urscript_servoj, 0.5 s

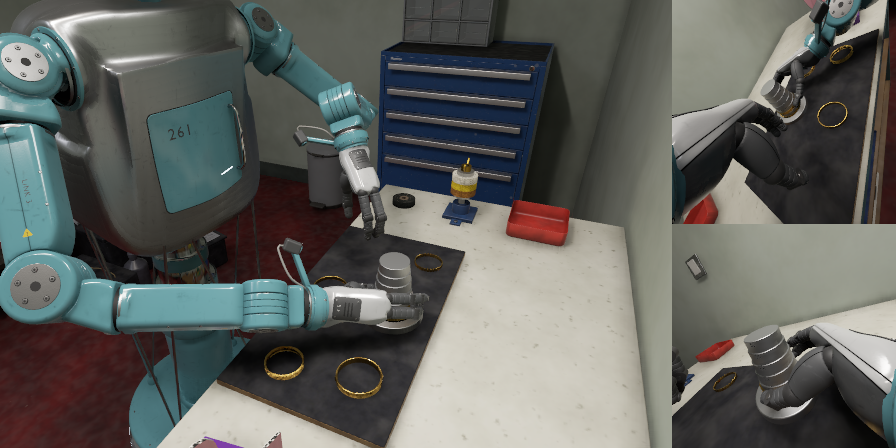R joints 39 26 -54 82 82 -14 25, 550 -1 54, 1 90 -44, 99 5 11, 73, tips 16 9 124, 22 104 124, 4 90 125. L joints 43 37 -50 129 34 -84 35, 427 104 104, 0 0 -100, -86 50 0, 70, tips 15 -4 124, 21 -89 125, 4 -90 125. Torso joints 299. Base. Camera 814 -545 541, -48 71 -50, 83 55 -2
servoj([0.6774, 0.4609, -0.9391, 1.4334, 1.4290, -0.2464, 0.4328]) # right
rq_move(61) # right
set_thumb([0.016, 0.009, 0.124]) # right
set_index([0.022, 0.104, 0.124]) # right
set_middle([0.004, 0.090, 0.125]) # right
servoj([0.7527, 0.6497, -0.8785, 2.2501, 0.5910, -1.4656, 0.6185]) # left
rq_move(69) # left
set_thumb([0.015, -0.004, 0.124]) # left
set_index([0.021, -0.089, 0.125]) # left
set_middle([0.004, -0.090, 0.125]) # left
set_torso([0.299])
set_base([0.000, 0.000, 0.0000])

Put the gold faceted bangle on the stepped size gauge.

servoj([0.6780, 0.4613, -0.9403, 1.4329, 1.4337, -0.2442, 0.4281]) # right
rq_move(51) # right
set_thumb([0.016, 0.006, 0.125]) # right
set_index([0.022, 0.107, 0.123]) # right
set_middle([0.004, 0.093, 0.125]) # right
servoj([0.7546, 0.6494, -0.8774, 2.2522, 0.5928, -1.4689, 0.6193]) # left
rq_move(68) # left
set_index([0.021, -0.090, 0.125]) # left
set_torso([0.298])
